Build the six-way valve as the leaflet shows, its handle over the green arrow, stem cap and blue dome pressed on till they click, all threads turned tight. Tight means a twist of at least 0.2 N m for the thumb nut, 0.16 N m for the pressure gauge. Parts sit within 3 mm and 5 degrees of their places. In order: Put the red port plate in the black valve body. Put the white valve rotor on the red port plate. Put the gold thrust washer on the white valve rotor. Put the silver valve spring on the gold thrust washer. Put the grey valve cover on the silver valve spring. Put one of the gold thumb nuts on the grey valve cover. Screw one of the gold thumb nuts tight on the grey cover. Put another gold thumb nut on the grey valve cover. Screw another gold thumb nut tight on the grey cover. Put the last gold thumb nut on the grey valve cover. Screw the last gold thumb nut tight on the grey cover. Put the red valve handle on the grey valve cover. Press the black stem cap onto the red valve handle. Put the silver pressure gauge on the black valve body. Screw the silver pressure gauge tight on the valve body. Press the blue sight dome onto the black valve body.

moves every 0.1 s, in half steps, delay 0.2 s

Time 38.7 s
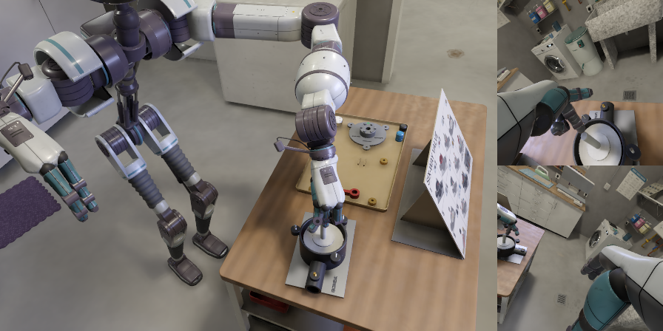C544 R399627370500600500578500437119t521486652i530630654m506630655e277626393 L526707406499600502472498596000t574396612i524429657m508446595e538641543

L502498544t464547489i497507497
L505516564t461550489i497507497
L508530579t457552494i495503498
L508540592500502500500t458552496e508514588
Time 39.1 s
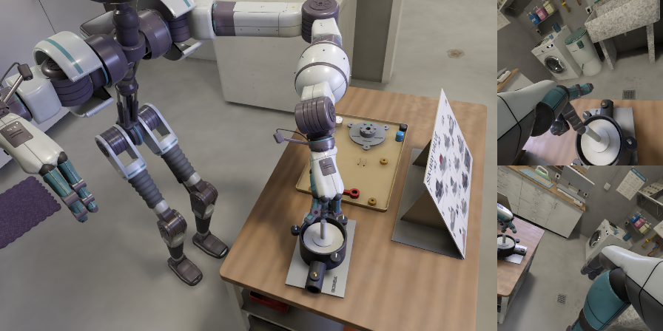C544 R399627370500600500578500437119t521486652i530630654m506630655e277626393 L526704410500600502473498596000t580393605i524432656m508445593e539639548

L508542597t458552496i496501498e505512598
L506544600500502500500t458553495e501514598
L507544599t458553492i496501498e496514597
L507546599500502500500t460553490i495501498e492514597
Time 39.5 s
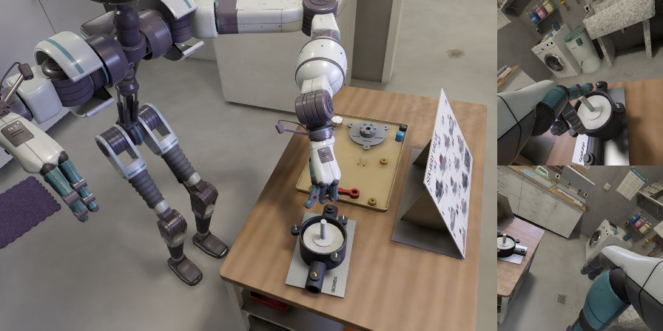C544 R399627370500600500578500437119t521486652i530630654m506630655e277626393 L528713430500600501474499597000t579394607i524433656m508445593e541642565

L507546599t457553493e488512600
L507546599499502502500t458553495i496501498e484512595
L508544597t456555493i496500499e480510594
L507538587t456555493e480506582
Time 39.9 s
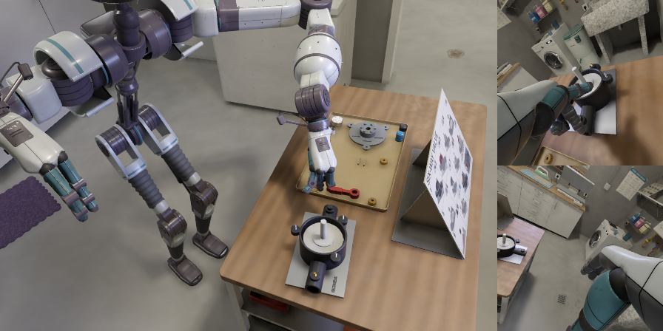C544 R399627370500600500578500437119t521486652i530630654m506630655e277626393 L529722451501600500475500597000t581393604i524432656m508445593e539645586

L506532575502502501500t455555493i497500499
L504526556t457554494i497500499
L503518538t456554494i497499499
L502508517500500500500t454556492i498499499
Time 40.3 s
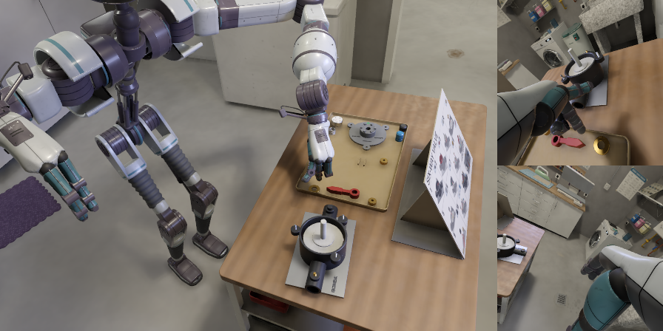C544 R399627370500600500578500437119t521486652i530630654m506630655e277626393 L530729468500600500476500597000t581393604i524432656m508445593e535647603

Lt454556492
Lt455554494i498499499
Lt455554493
L498502499t455555493
L495512497t453556492i499499499
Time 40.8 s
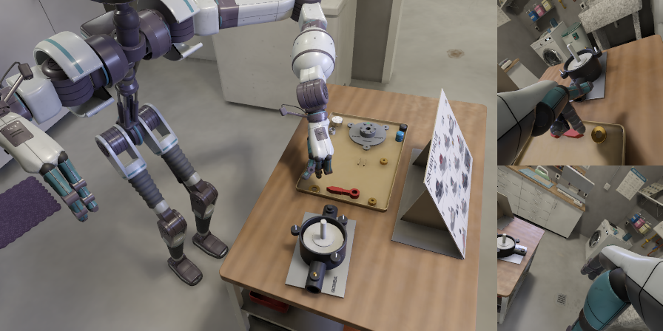C544 R399627370500600500578500437119t521486652i530630654m506630655e277626393 L530731471500600500477500597000t581393604i524431656m508445593e533647608

L491524495t453556492
L485540494t454555493i499499499
L483548493t454555493i499499500
L486546493t454556492
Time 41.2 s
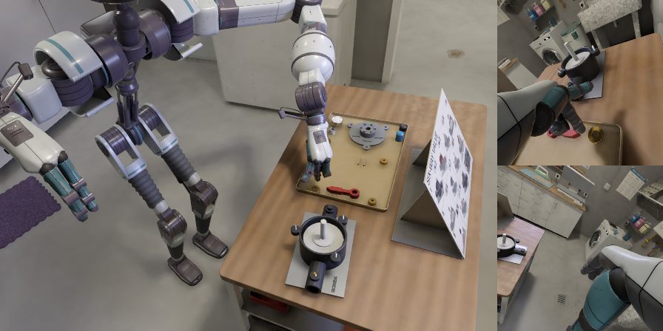C544 R399627370500600500578500437119t521486652i530630654m506630655e277626393 L529734471500600500477500597000t581393604i524431656m508445593e533648607

L493536496500500500500t452557492i499498500e502512488
L496526498t452557491i499499499
L500518500t453555493
L499514502t452557492i500499499
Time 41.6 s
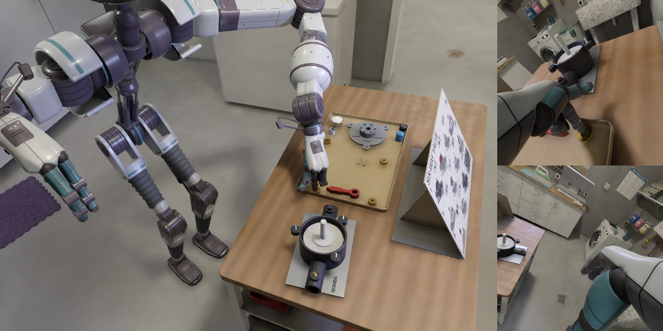C544 R399627370500600500578500437119t521486652i530630654m506630655e277626393 L527743470500600500476500597000t581393604i524429656m508445593e533653604

Lt453555493i500501499
L499514502t452557492i500502499
Lt451557491i501504499
Lt451557492i501506498
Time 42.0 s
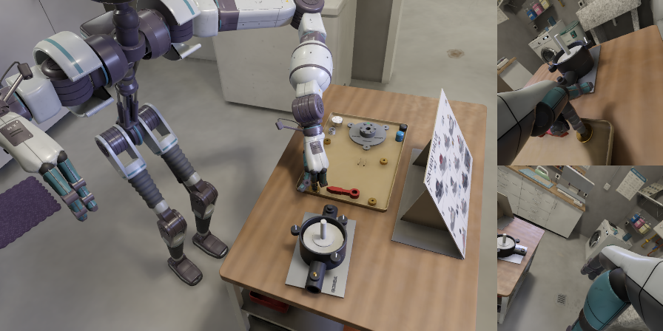C544 R399627370500600500578500437119t521486652i530630654m506630655e277626393 L527743469500600499476501597000t581393604i524431656m508445593e533653604

L498510504t453555493i501507498
L497506505t453555493
L500504513t451557491i502508498
L503500520t451557492i501504499
L505496525t453555493i501501500
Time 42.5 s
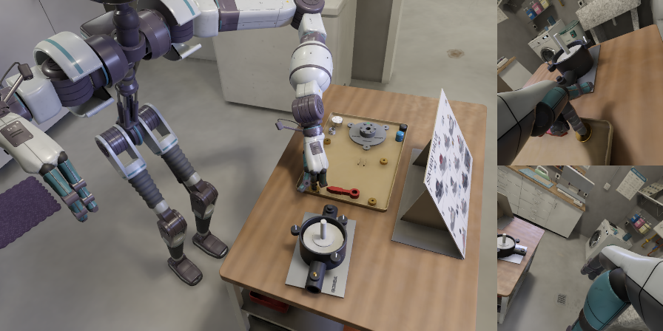C544 R399627370500600500578500437119t521486652i530630654m506630655e277626393 L527743470500600500476500597000t582393604i525434655m508445593e533653604

L505498530t452555492
L507500531t453555493i500502499
L507502531t451557491
L506502528t452555493i501505499
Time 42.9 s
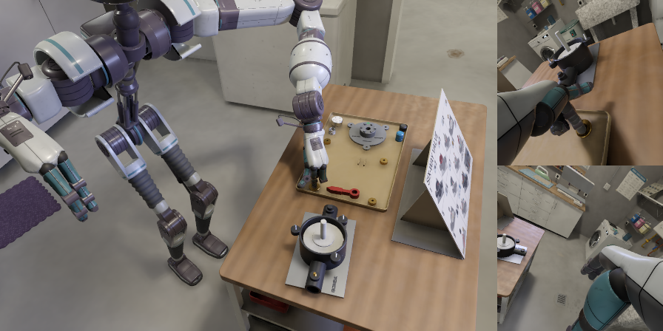C544 R399627370500600500578500437119t521486652i530630654m506630655e277626393 L527743474500600500477500597000t581393604i525432656m508445593e532652608

L505500530t452555492i502507498
L504500527t452555493i502508498
L505502525t451557492i502511497
L503502515t451557491
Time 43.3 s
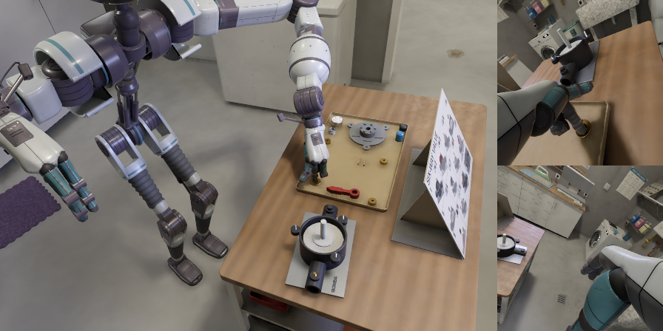C544 R399627370500600500578500437119t521486652i530630654m506630655e277626393 L528743481500600500477500597000t581393604i525434655m508445593e530651614

L502498505t452555493i501506498
L500488500t450557492i501508497
L501478498t452555493i501505499
L500470500t454554491i499499500e501482503
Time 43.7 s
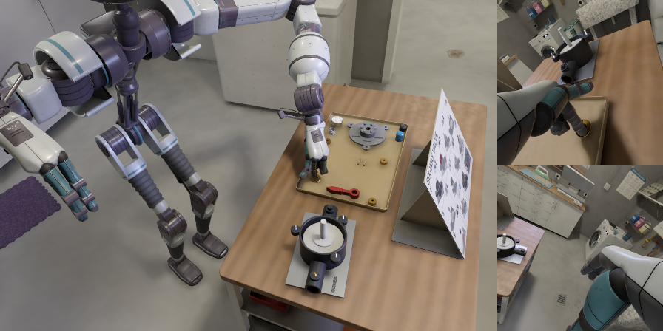C544 R399627370500600500578500437119t521486652i530630654m506630655e277626393 L529743484500600500477500597000t582393604i526436655m508445593e528650617

L500470500t457554485i499496500
Lt460551485i499499500
L498496499t459553484i498499499
L500500500t460553484i498499499
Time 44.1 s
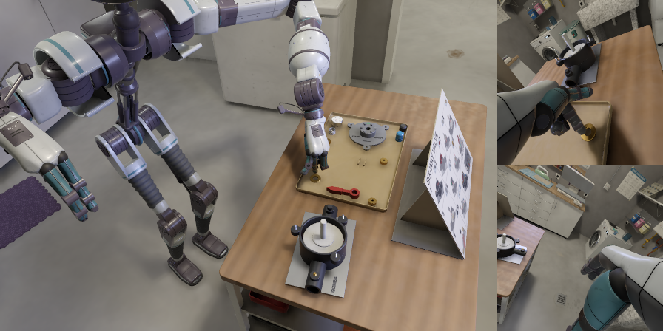C544 R399627370500600500578500437119t521486652i530630654m506630655e277626393 L529737484500600500476500597000t575396611i525433656m508445593e528647618

L500500500t462551485i498499499
Lt464549487
Lt463548498i496490501
Lt456564529i494470501
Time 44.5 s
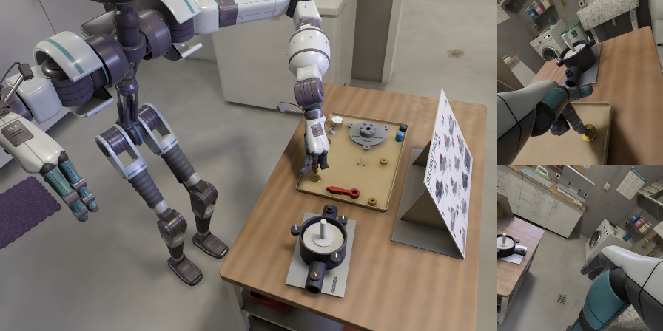C544 R399627370500600500578500437119t521486652i530630654m506630655e277626393 L529737484500600500476500597000t579394607i524432656m508445593e528647618

Lt454580541i494452499
Lt457601543i494453496
Lt449622545
Lt448628547i498476494
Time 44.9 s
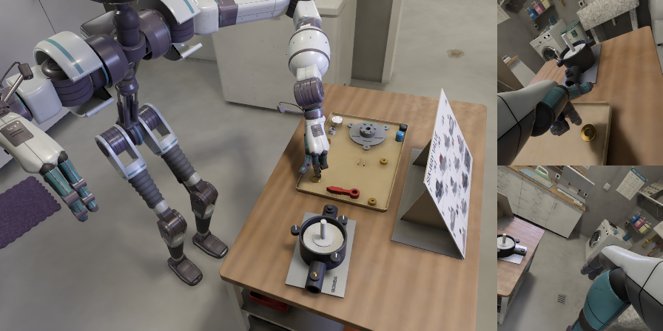C544 R399627370500600500578500437119t521486652i530630654m506630655e277626393 L529737484500600500476500597000t581392604i521409659m508445593e528647618

Lt449625548
Lt452620535
Lt439568510i501496499
L500500500500502500500t476510498i502502501
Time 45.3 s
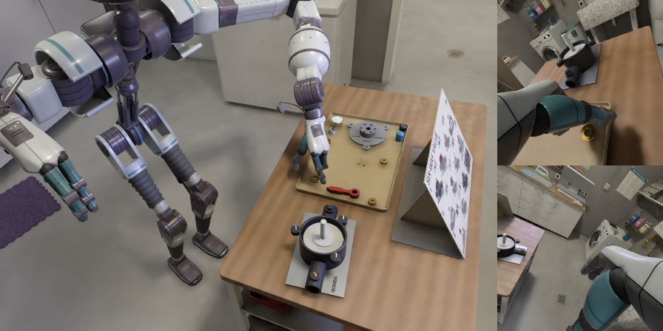C544 R399627370500600500578500437119t521486652i530630654m506630655e277626393 L529737484500600500476500597053t569481650i517371652m509445593e528647618

L505498496499508502500t491493501i502505502
L508494493500518504500t495487501i501508502
L513492489501532507500t497487501i500509502
L515490485500538509500t498488501i500509501
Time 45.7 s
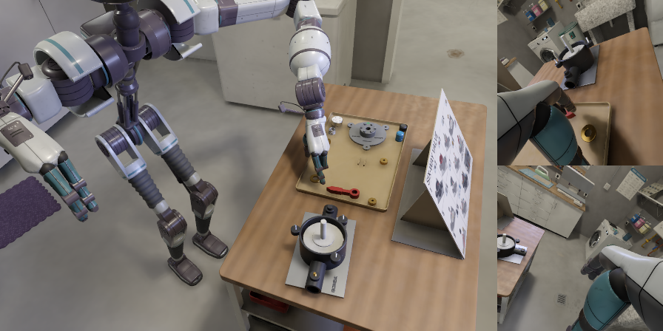C544 R399627370500600500578500437119t521486652i530630654m506630655e277626393 L529737484500600500479500598080t526509651i519373653m509445593e529647618

L515490485500534509500t499488501i501505500
L510492489499524506500t499490498i500500499
L505496496498512504500t500490491i500497498
L500500500499504502500t502489485i500496498
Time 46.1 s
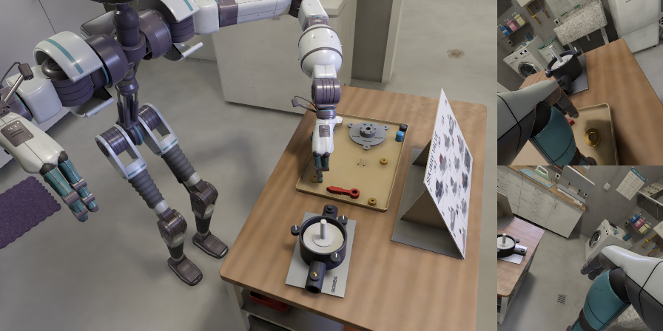C544 R399627370500600500578500437119t521486652i530630654m506630655e277626393 L532735481494600501504499600053t523492652i520391658m509446593e531645614

L500500500t502492487i500495498
Lt501494489i500484497
Lt501493494i500488498m500500499
Lt500489495i501500500m500500496
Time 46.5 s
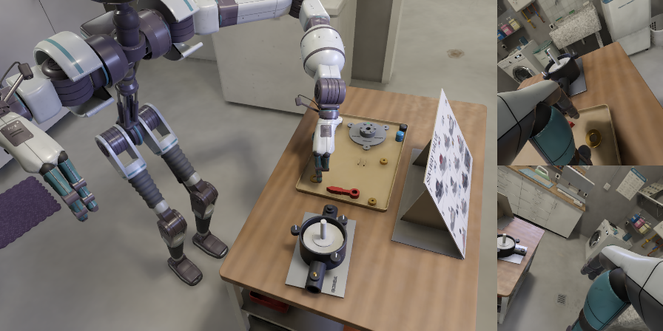C544 R399627370500600500578500437119t521486652i530630654m506630655e277626393 L532735480493600500508500600040t524479637i521392658m509446593e531645613

Lt500500499i500495499m500500499
Li500497499m500500501
L498504499i500497498
L498512499500498500500i500505498
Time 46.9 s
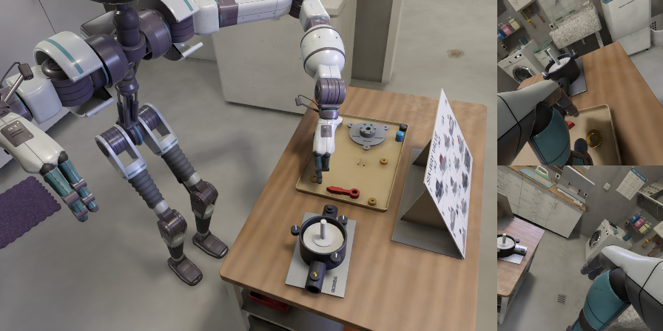C544 R399627370500600500578500437119t521486652i530630654m506630655e277626393 L532735480493600501508500600037t525472632i521385657m509446591e531645613

L496518498500496500500
L496518500500494500500
L494516499500494500500i500502499e502498496
L496516498i500506500
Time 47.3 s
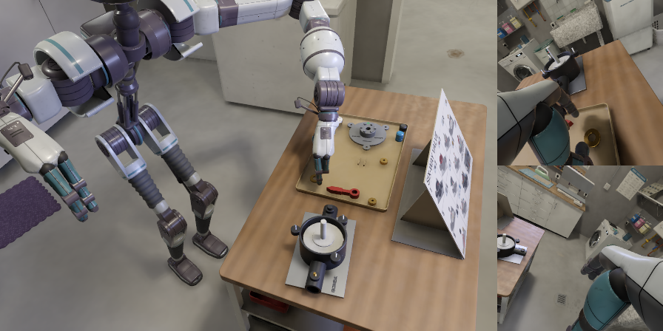C544 R399627370500600500578500437119t521486652i530630654m506630655e277626393 L531737480493600500506500600038t525476633i521389655m509445593e531646612

L497516496500496500500t499501502i500509496
L496518498500494500500i501511490
L495518497i502510485
L495518497500496500500t500501502i503507487
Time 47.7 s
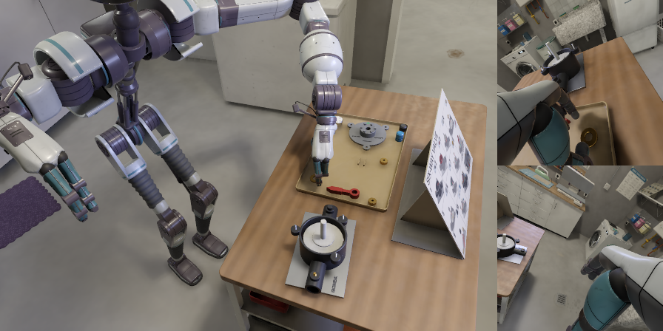C544 R399627370500600500578500437119t521486652i530630654m506630655e277626393 L531741480493600500502500600035t524476634i521397652m509445593e532646611

L496518498500496500500t500493498i500506502m500500498
L497522501t500500499i499497504m500500499
L500522500500498500500t500500498i500502495m500500501
L500522500t500499503i501505495m500500499
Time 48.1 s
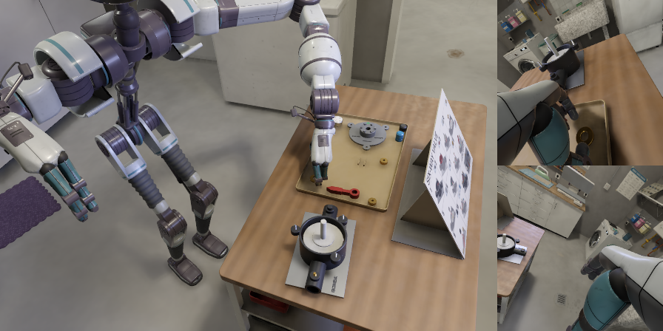C544 R399627370500600500578500437119t521486652i530630654m506630655e277626393 L530744479493600500499500600028t524474635i523407643m509445592e532648611

L500518500t500490501i502513494m500500496
L500518500t500501499i500498498m500500501
L500512500t500502500i499497500m500500502
Lt501504498i500495498
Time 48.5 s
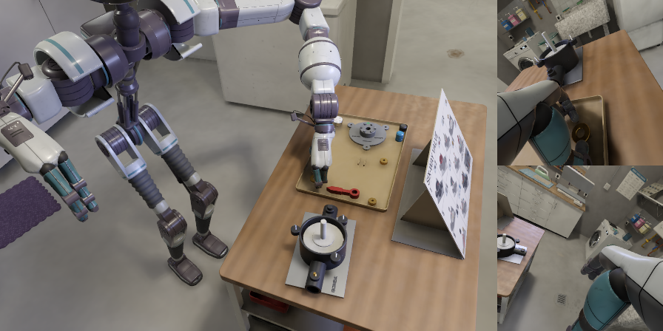C544 R399627370500600500578500437119t521486652i530630654m506630655e277626393 L530749479493600500499500600020t524470636i525414638m509445590e532650610

Lt501504499i500494499
Lt501505498i500493498
Lt500501499i500498500
Lt500497500i500503501
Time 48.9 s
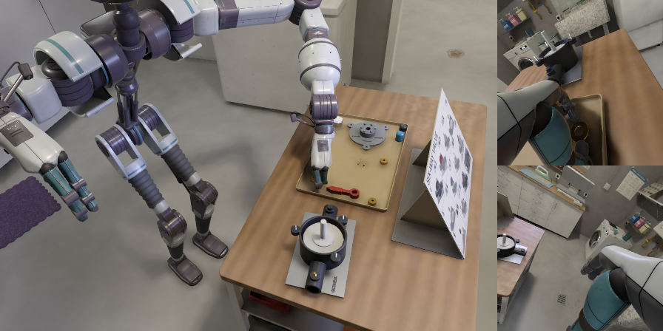C544 R399627370500600500578500437119t521486652i530630654m506630655e277626393 L530750479493600500499500600025t524474634i525411635m509445593e532650610

Lt500495500i500505501
Lt500496501
Lt499496500i500505500
Li500505500
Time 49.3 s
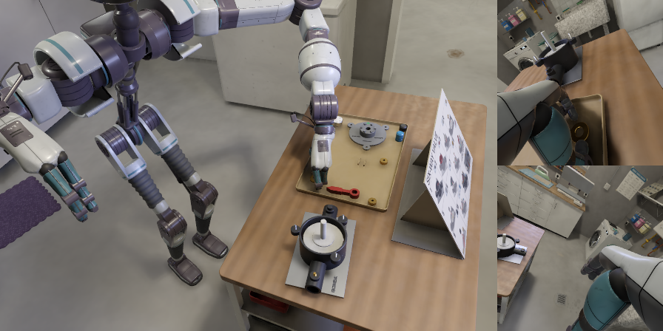C544 R399627370500600500578500437119t521486652i530630654m506630655e277626393 L530750479493600500499500600025t525473633i525410635m509445593e532650609

hold
Lt500503500i500504500
Li500504500
Li500504500
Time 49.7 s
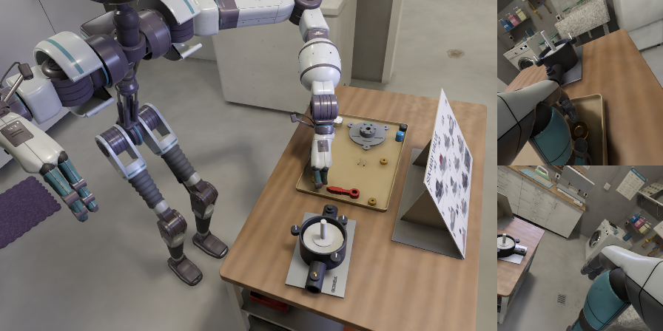C544 R399627370500600500578500437119t521486652i530630654m506630655e277626393 L530750479493600500499500600019t524469633i525415635m509445593e532650609

Lt500501500i500499500
Lt500498500i500501500m500500499
Lt500496499i500502499m500501496
hold
Lt500497500i500503500m500500496
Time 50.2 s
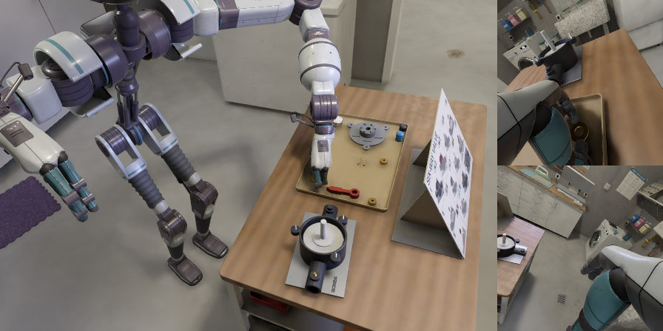C544 R399627370500600500578500437119t521486652i530630654m506630655e277626393 L530750479493600500499500600020t524472633i526418634m509445592e532650609

Lm500500496
Lm500500496
Lm500500496
L501498498m500500496
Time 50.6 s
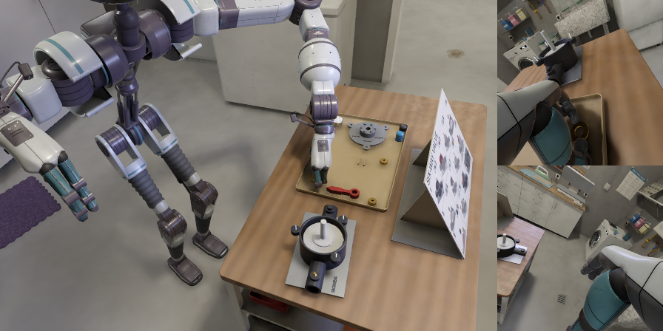C544 R399627370500600500578500437119t521486652i530630654m506630655e277626393 L530750479493600500499500600017t524469633i526418635m509446587e532650610

L501490498
L500484500m500499497
L500482500
L500478500
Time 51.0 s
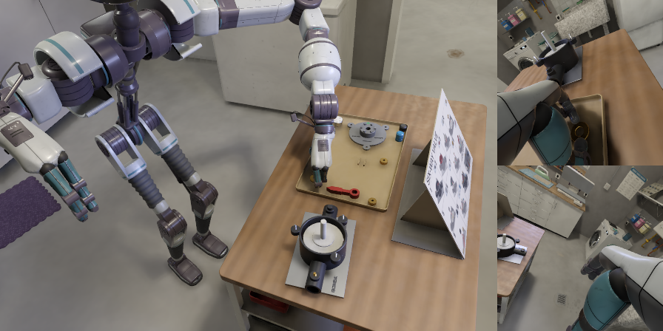C544 R399627370500600500578500437119t521486652i530630654m506630655e277627393 L530749479493600500499500600017t524469634i526418635m509446582e532650610

L498472499e501484503
L498466490
L499464477
L498462456
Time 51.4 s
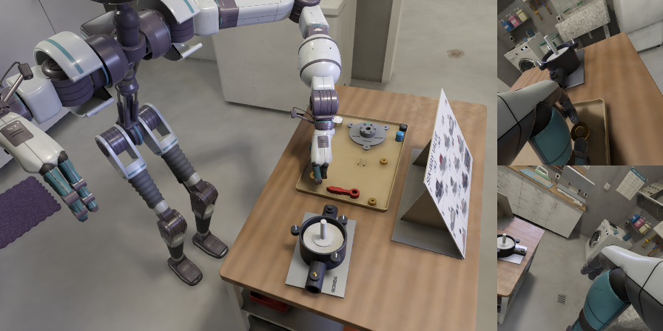C544 R399627370500600500578500437119t521486652i530630654m506630655e277626393 L530744479493600500499500600017t524469634i526418635m509445581e532648611

L498460436
L496456417
L495454407e524486415
L496450401
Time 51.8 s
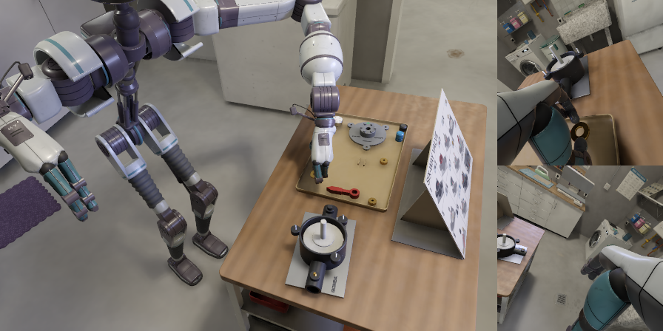C544 R399626370500600500578500437119t521486652i530630654m506630655e277626393 L529737473493600500499500600017t524469634i526418635m509445581e534646605

L496448401500500500500
L495450402
L495448402e511484409
L495450402e509478410
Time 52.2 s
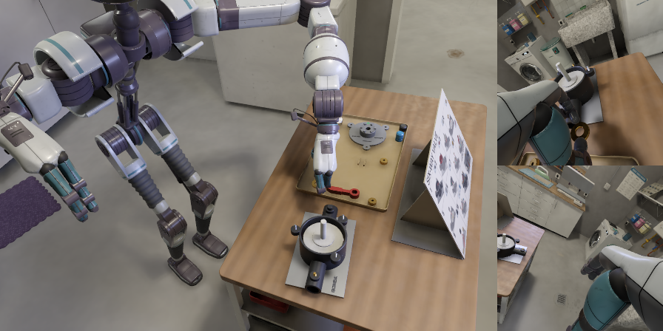C544 R399627370500600500578500437119t521486652i530630654m506630655e277626393 L529727451492600500499499600017t524469634i526418635m509445581e539644587

L495448402e504478410
L495450402e500482410
L496450401e496482408
L495462407e493486413
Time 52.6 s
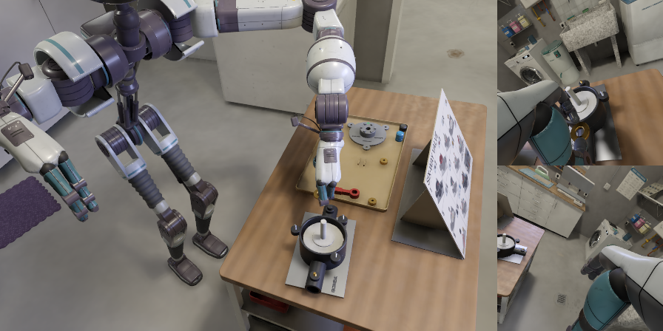C544 R399627370500600500578500437119t521486652i530630654m506630655e277627393 L528718434492600501499499600017t524469634i526418635m509445581e541640569

L494472416e491490418
L497482433
L498490452
L500496475
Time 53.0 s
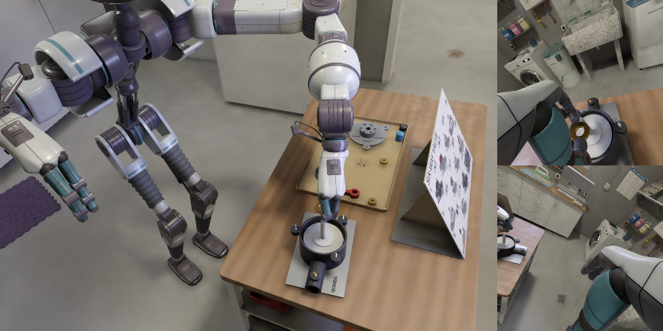C544 R399627370500600500578500437119t521486652i530630654m506630655e277626393 L527708412492600501499499600017t524469634i526418635m509445581e540637550

hold
hold
hold
L500506500498500504500
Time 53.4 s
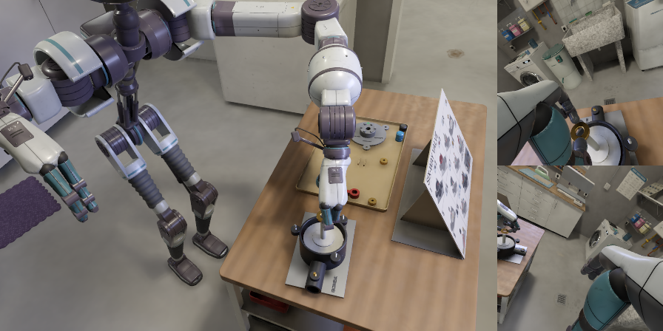C544 R399627370500600500578500437119t521486652i530630654m506630655e277626393 L527707405492600501499499600017t524469634i526418635m509445581e539637544

L502514501497500505500
L501520503496500507500
L501522503495500506500
L501522503
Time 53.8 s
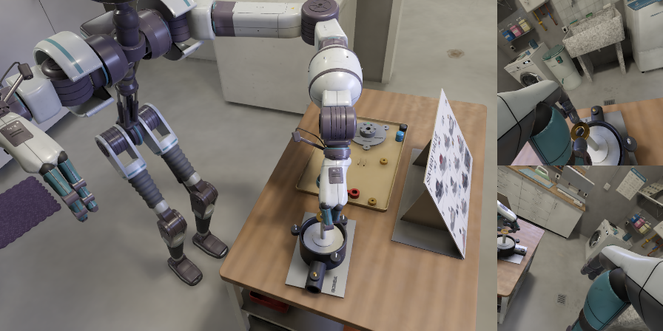C544 R399627370500600500578500437119t521486652i530630654m506630655e277626393 L527708405490600499498500600017t524469634i526418635m509445581e539639545

L500516500
L498514499
L498518499
L502530501e499508497
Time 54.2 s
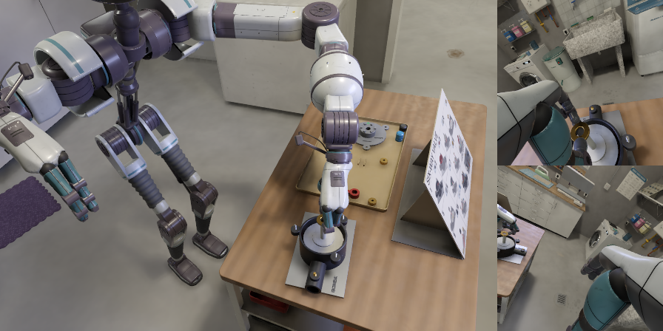C544 R399627370500600500578500437119t521486652i530630654m506630655e277626393 L527712406488599497498503600017t524469634i526418635m509445581e539642546

L502540501
L502550501
L500552500
L500550500
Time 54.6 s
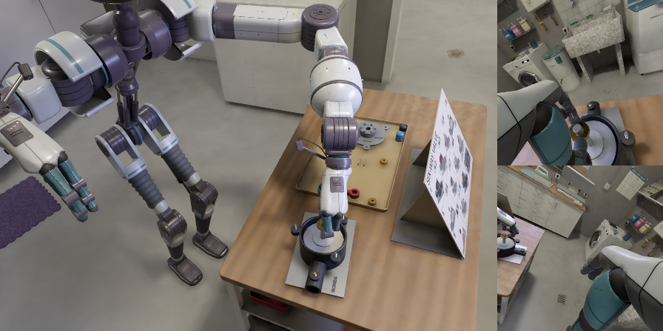C544 R399627370500600500578500437119t521486652i530630654m506630655e277626393 L527718406488599497498503600017t524469634i526418635m509445581e538645545

L500544500
L500530500e498510495
L500518500
L500506500
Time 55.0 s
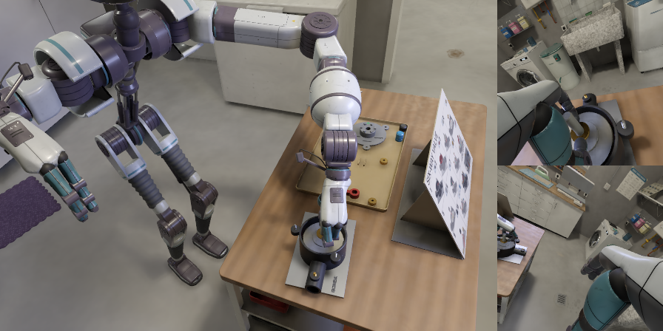C544 R399627370500600500578500437119t521486652i530630654m506630655e277626393 L527727406488599497498503600017t524469634i526418635m509445581e538651544

hold
Li501504498
hold
Li501503498
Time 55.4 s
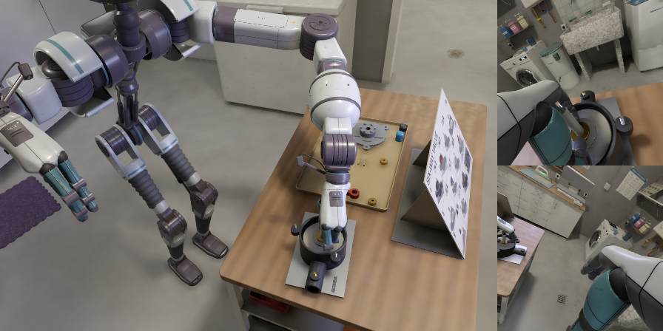C544 R399627370500600500578500437119t521486652i530630654m506630655e277627393 L527730406488599497499503600017t524469634i526418636m509445581e537651544

Lt500500499i500501500
L500498500t500501500i499500500
Li500499500
Lt500502500i500499500
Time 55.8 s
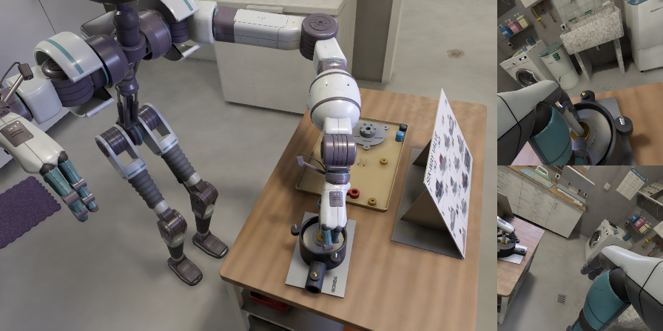C544 R399627370500600500578500437119t521486652i530630654m506630655e277627393 L527730406488599497499502600017t524469633i526418635m509445581e537651544

Lt500502500i500498500
L500496500t500504500i499496500
L500486500t500509502i499492500m500501504
L501472503t500510502i499493500m500500507
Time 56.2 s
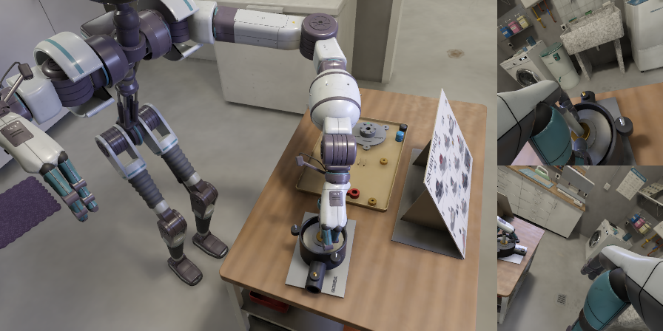C544 R399627370500600500578500437119t521486652i530630654m506630655e277627393 L527730406488599497498503600019t524470633i526416635m509445581e538651544

L501454503t500505500m500501509
L500444500t500499499m500500507
L499448497m500500505e504470502
L498460499
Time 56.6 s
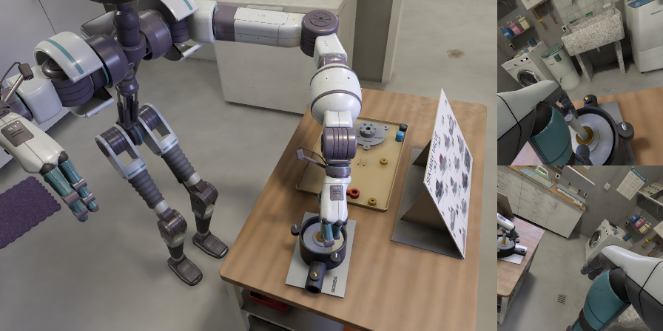C544 R399627370500600500578500437119t521486652i530630654m506630655e277627393 L527723406488599497498503600031t524479634i525409635m509446589e538649545

L500480500m500500502
Lt500499500
hold
L500500500
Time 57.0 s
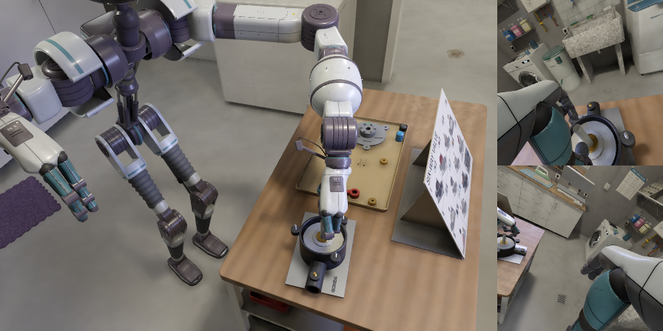C544 R399627370500600500578500437119t521486652i530630654m506630655e277627393 L527716406488599497498503600029t524476634i525409635m509446592e539644546

hold
Lt500503504i500495506m500500505
Lt500512514i501484516m499493527
Lt500525519i506471518m498465553
Lt499533514i508470511m496435554
